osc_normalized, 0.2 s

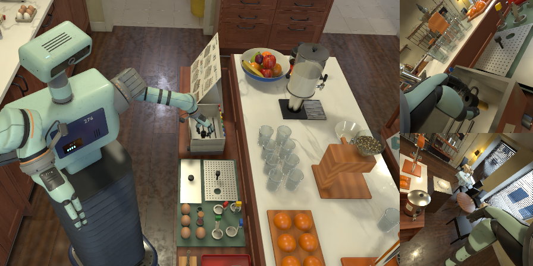R 430 -183 736, 0 0 -100, 100 0 0, 81, tips 13 -10 103, 18 89 104, 3 90 105. L 55 590 108, 0 -1 -100, -84 -55 0, 31, tips 13 -18 104, 18 -61 105, 4 -61 105. Base. Camera 880 -260 1420, -47 47 -74, 66 75 5

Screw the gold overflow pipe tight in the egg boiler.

[0.002, 0.002, 0.000, 0.000, 0.000, 0.000, -1.00, 0.000, 0.000, 0.000, 0.000, 0.000, 0.000, 0.000, 0.000, 0.000, 0.000, 0.000, 0.000, 0.004, -0.002, 0.010, 0.26, 0.000, -0.010, 0.000, 0.000, 0.000, 0.000, 0.000, 0.000, 0.000, 0.000, 0.000, 0.000]
